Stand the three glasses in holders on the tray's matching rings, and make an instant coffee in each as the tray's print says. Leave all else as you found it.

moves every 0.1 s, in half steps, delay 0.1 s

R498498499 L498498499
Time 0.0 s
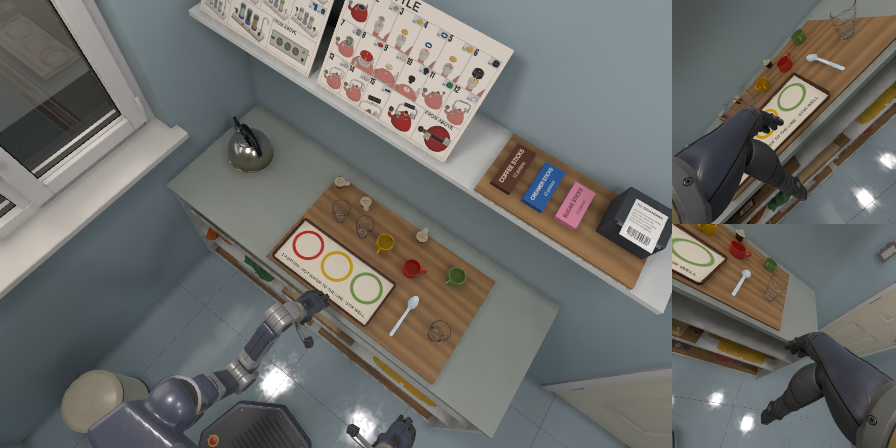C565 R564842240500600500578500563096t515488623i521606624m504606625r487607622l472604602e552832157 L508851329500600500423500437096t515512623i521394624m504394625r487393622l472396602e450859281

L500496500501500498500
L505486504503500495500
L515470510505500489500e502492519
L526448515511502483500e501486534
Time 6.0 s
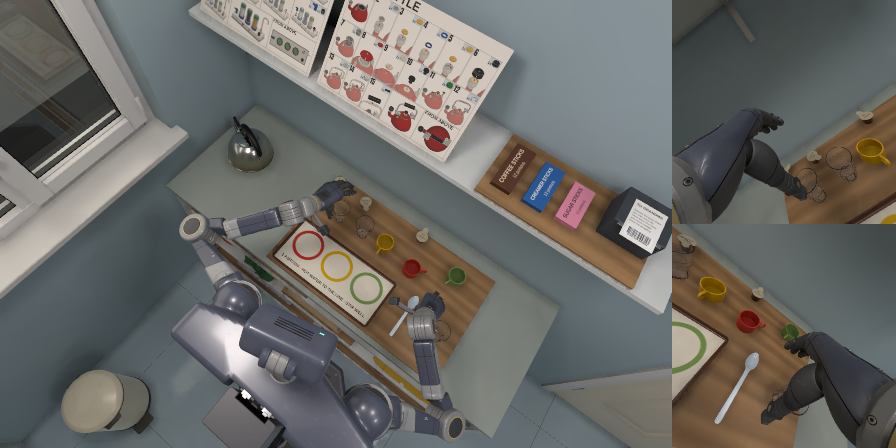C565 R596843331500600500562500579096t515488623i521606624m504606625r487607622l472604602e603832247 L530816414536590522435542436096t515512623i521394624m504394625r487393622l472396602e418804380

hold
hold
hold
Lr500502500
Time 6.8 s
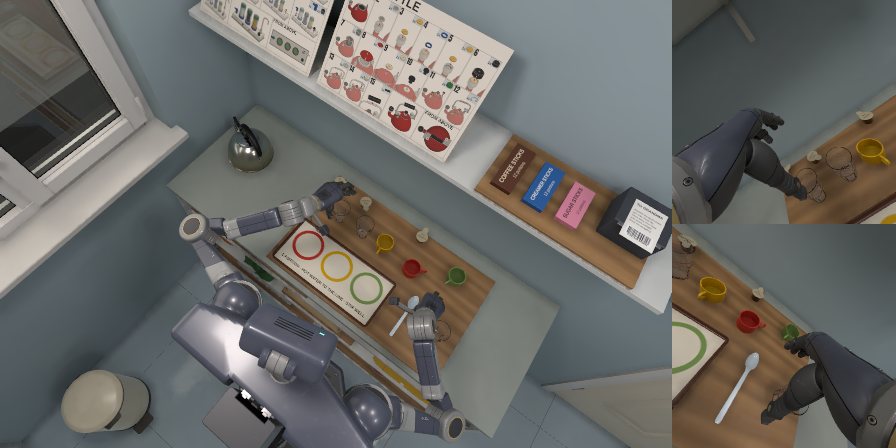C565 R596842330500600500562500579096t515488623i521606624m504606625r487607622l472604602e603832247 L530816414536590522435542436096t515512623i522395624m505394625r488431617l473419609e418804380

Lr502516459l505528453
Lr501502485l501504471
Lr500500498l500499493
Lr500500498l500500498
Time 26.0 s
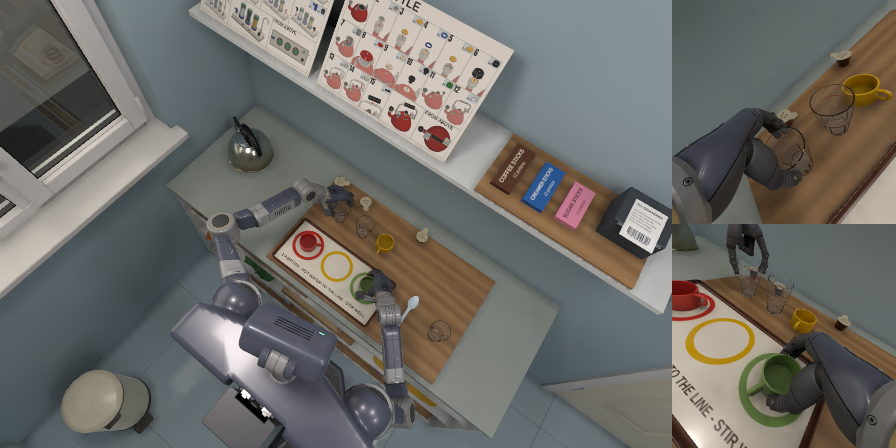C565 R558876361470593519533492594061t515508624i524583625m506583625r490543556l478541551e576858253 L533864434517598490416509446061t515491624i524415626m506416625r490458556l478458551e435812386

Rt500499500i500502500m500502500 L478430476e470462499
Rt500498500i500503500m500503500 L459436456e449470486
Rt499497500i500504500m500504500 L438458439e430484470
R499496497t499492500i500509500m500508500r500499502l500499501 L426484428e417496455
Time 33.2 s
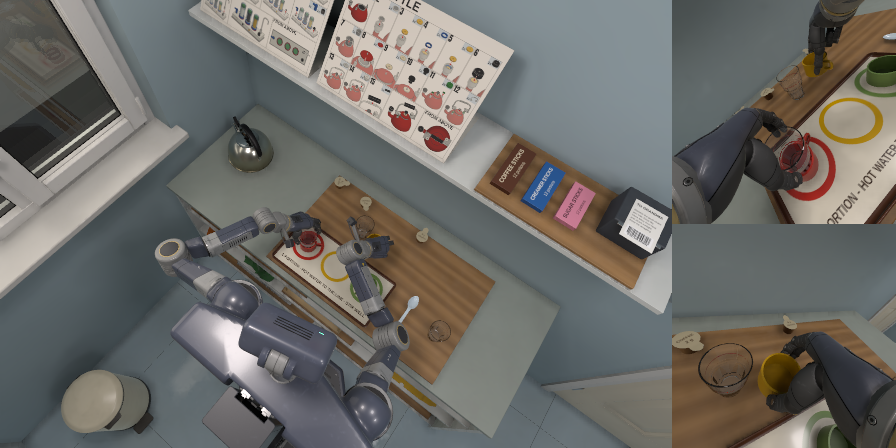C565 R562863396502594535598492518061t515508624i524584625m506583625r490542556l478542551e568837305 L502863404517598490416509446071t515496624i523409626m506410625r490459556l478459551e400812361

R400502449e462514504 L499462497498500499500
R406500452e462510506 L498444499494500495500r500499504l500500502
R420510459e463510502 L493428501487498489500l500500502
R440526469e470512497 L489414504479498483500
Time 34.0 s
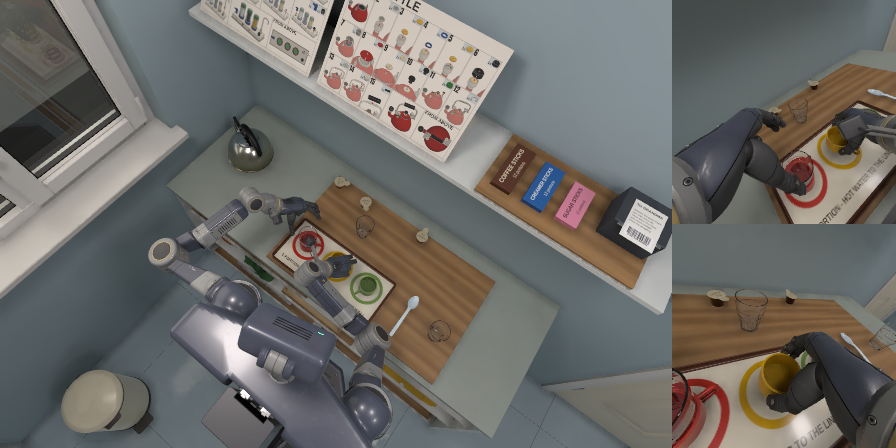C565 R531871381502594535598492517061t515508624i524584625m506583625r490543556l478542551e555844304 L499834404534589470419511442092t515507624i523400626m506399625r490459565l478461558e398808361

R502520496 L490440502478498481500e503500504
R502506496 L491454500482498487500
L496470498488500492500
hold
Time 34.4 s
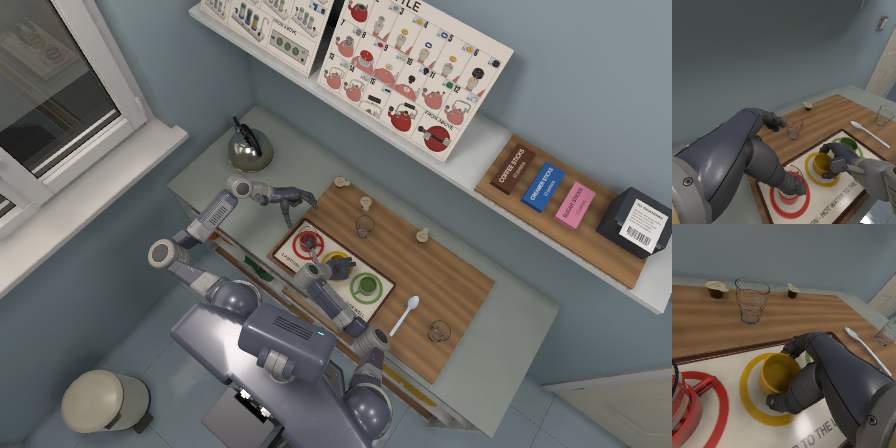C565 R530876381502594535598492518061t515508624i524584625m506583625r490543556l478542551e555846303 L497820405547577457422513438092t515507624i523400626m506399625r490460566l479461560e398807361

L501498498
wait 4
L502500496
hold
hold
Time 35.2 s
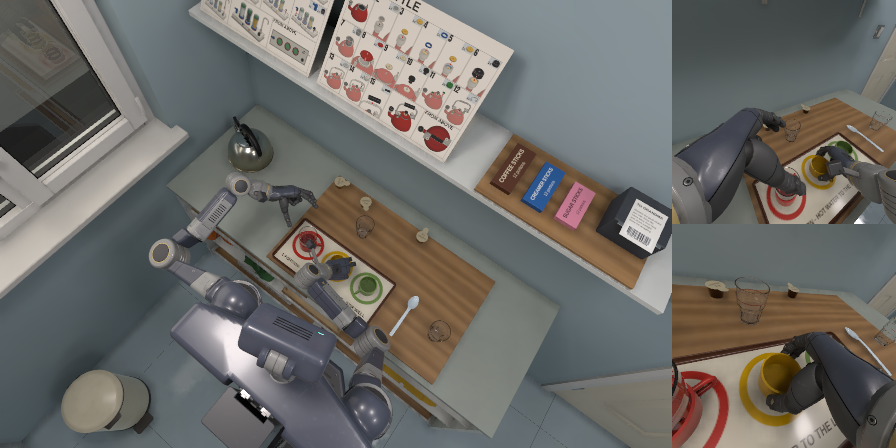C565 R530876381501594535598492518061t515508624i524584625m506583625r490543556l478542551e555846303 L497819405548575455422513438092t515507624i523400626m506399625r490460566l479461560e399808361

hold
Rt499507500i500496500m500496500 L526512501505500503500
Rt501500500i500499500m500499500 L555526507512500508500
Rt500498500i500502500m500501500 L577538511516502512500e538482550
Rt500497500i500503500m500503500 L589544514517502515500e546476556
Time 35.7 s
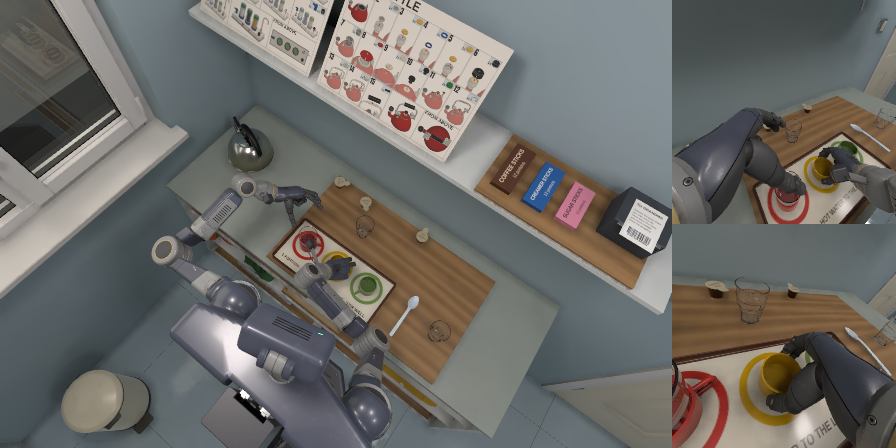C565 R530876381502594535598492518062t515507624i524584625m506584625r490543556l478542551e555846303 L502822406546578458422513439092t515507624i523400626m506399625r490460566l479461560e401807364

Rt500497500i500504500m500504500 L595546515519500516500e557472561
R499496497t500493500i500508500m500509500r500499502l500499501 L597548516519500516500e568472562
R499480497t500489500i500512500m500513500r500496503l501497503 L597548516520500514500
R502464496502498501500r500499505l500499504 L597548516522500515500
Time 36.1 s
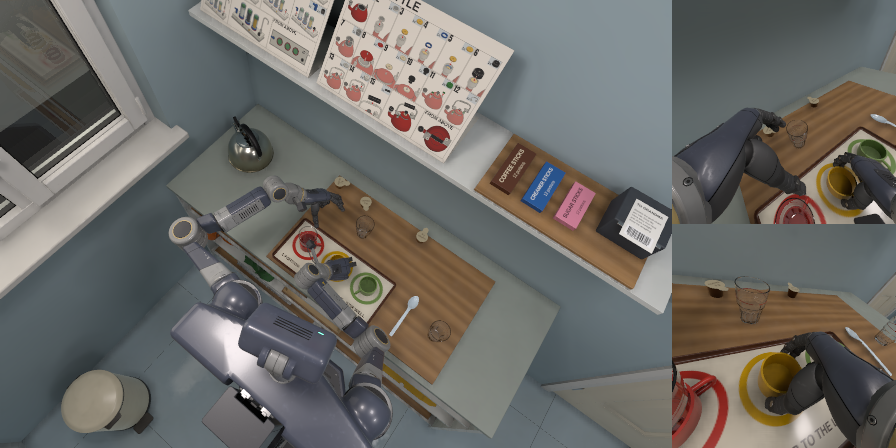C565 R530876381502594534598492518071t516503625i524589625m506588625r490543556l478542551e555846303 L523833410535588468419511442092t515507624i523400626m506399625r490460566l479461560e414801378

R512448488502496501500r500499503l500499503 L595548515521502517500
R527436477502492501500r500501505l500501504 L593546514520502514500e595476542
R546436460505484503500r500499505l501499504e555506469 L585542512518500513500e592482531
R567442444507478503500r500499505l501499504e574520440 L571534510514500511500e583492522
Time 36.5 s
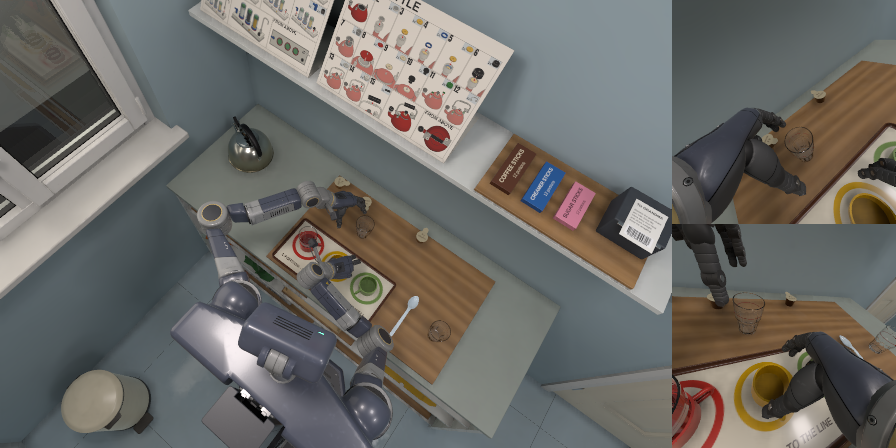C565 R533865379500593536597492521090t516494624i524599625m506599625r490541561l478540555e559845302 L543844415524595481417510445092t515507624i523400626m506399625r490460566l479461560e434797388

R579450434509474504500r500500502e572530415 L553526506512500508500
R582454431509472504500r500500501e561532401 L536518504509498504500
R583454429509472504500e548530392 L519508502505498503500
R582456431509474504500e534528390 L504502500502500501500
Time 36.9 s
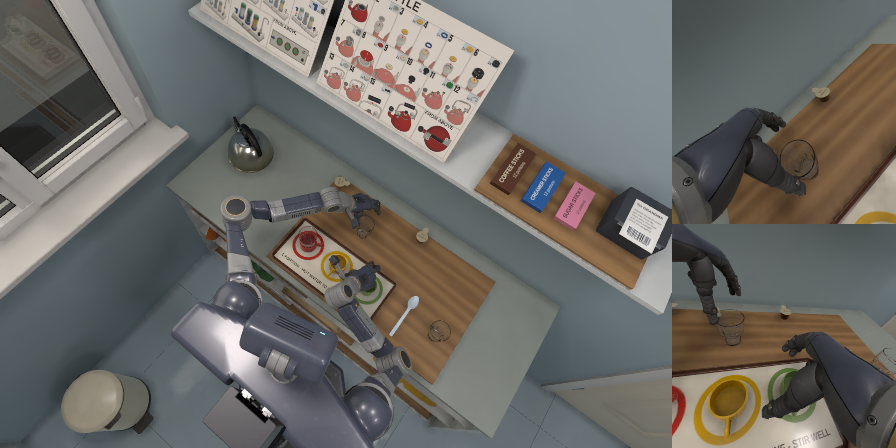C565 R550854366489591540592493539090t516494624i524599625m506599625r490540565l479539559e574851285 L556851417517598490417509446092t515507624i523400626m506399625r490460566l479461560e448795392

R584456432508474506500e518524391
R584456432508472506500e507518399
R587456431509472504500e502512410 L499498497
R587458431509474504500e503504421
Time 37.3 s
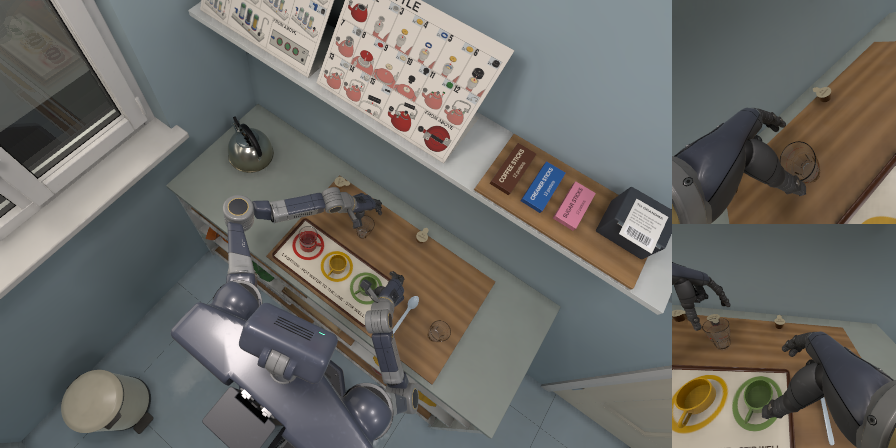C565 R567844351476587543582494557090t516494624i524599625m506599625r490540566l479539559e578856261 L556851418517598490416509446092t515507624i523400626m506399625r490460566l479461560e449795392

R586458433509474504500e509494435
R586456433509472504500e519486447
R584458432508472506500e526478455
R582458431508472506500e533472460
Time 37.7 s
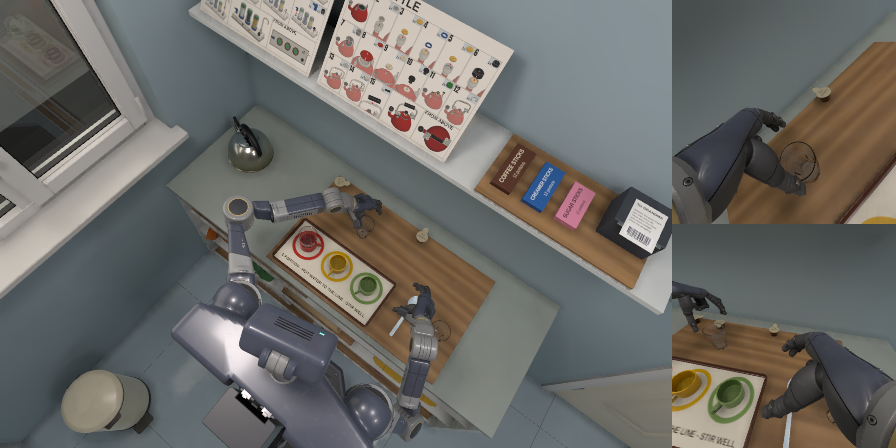C565 R586834336465583543569492572090t516494624i524599625m506599625r490540566l479539559e580855246 L556851418517598490416509446092t515507624i523400626m506399625r490460566l479461560e449795392

R580456432509470504500
R578456436509472504500
R570462443508476506500
R558468453506478505500
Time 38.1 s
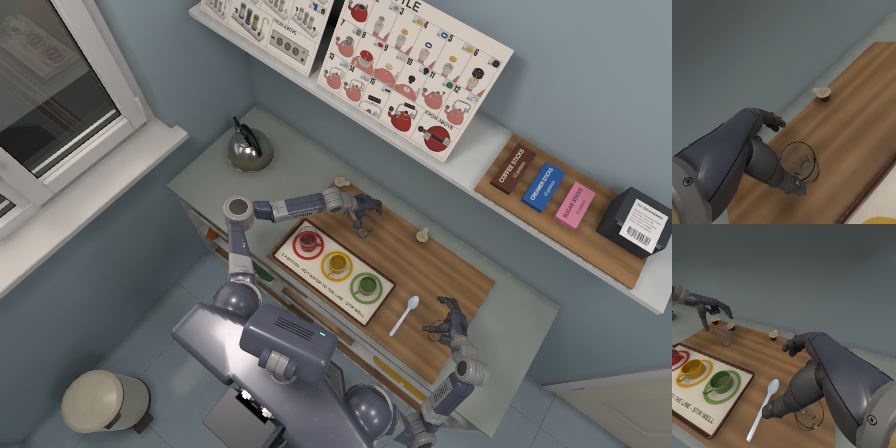C565 R605824321453579540552489585090t516494624i524599625m506599625r490540566l479539559e588848238 L556851418517598490416509446092t515507624i523400626m506399625r490460566l479461560e449795392

R543474463505484503500
R528482474504490502500
R513490486502494501500
hold
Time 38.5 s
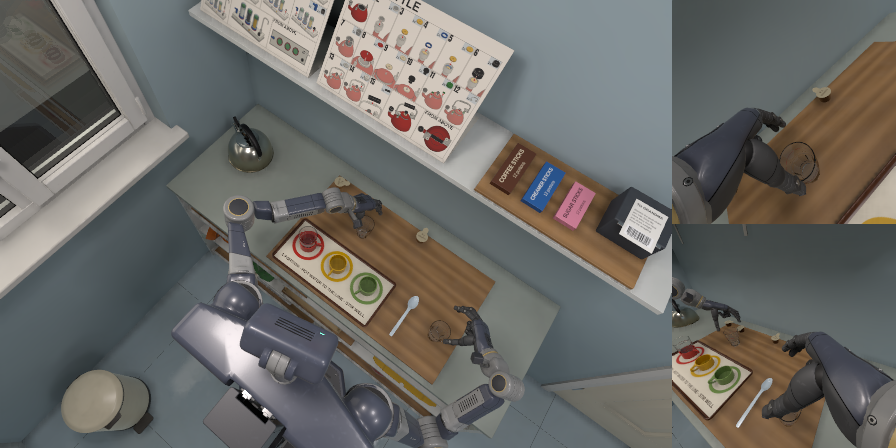C565 R615819313445575536541486590090t516494624i524599625m506599625r490540566l479539559e594842237 L557851418517598490416509446092t515507624i523400626m506399625r490460566l479461560e449795392

hold
R497500501
hold
hold
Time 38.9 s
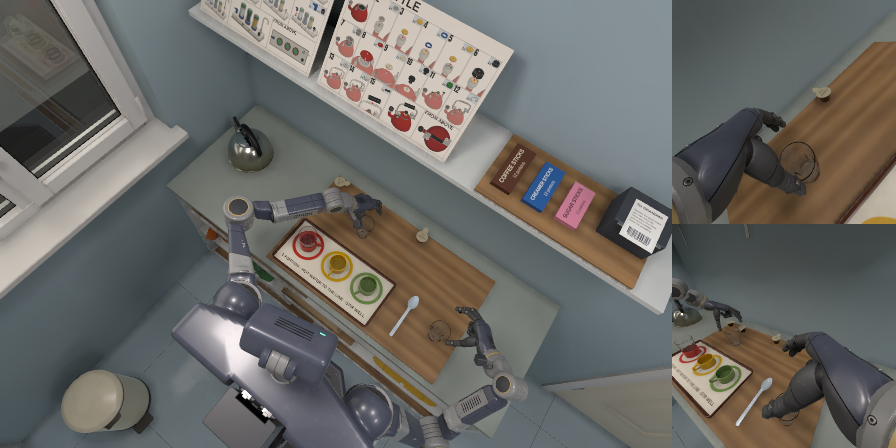C565 R616818312445575536540486590090t516494624i524599625m506599625r490540566l479539559e594841237 L556851418517598490416509446092t515507624i523400626m506399625r490460566l479461560e449795392

R496500498
R496502500 L496498500
hold
hold
hold
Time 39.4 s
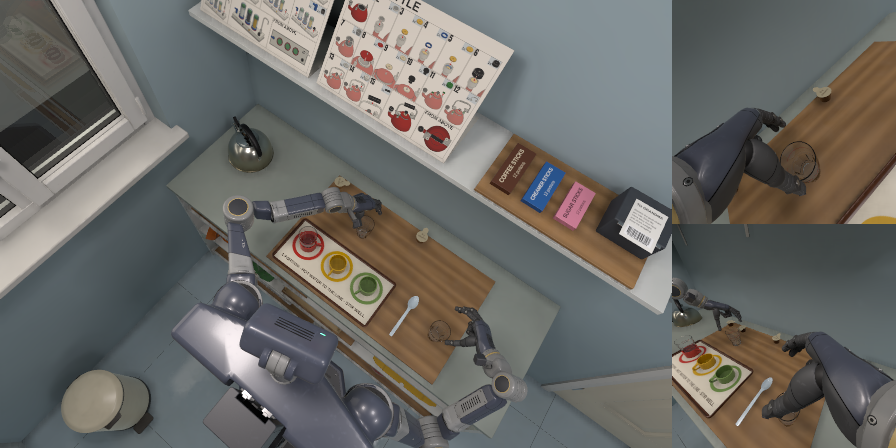C565 R615819313445575536540486590090t516494624i524599625m506599625r490540566l479539559e594842237 L556851418517598490416509446092t515507624i523400626m506399625r490460566l479461560e449795392

L497518496
L496536494
L498544495
L499546497500500500500
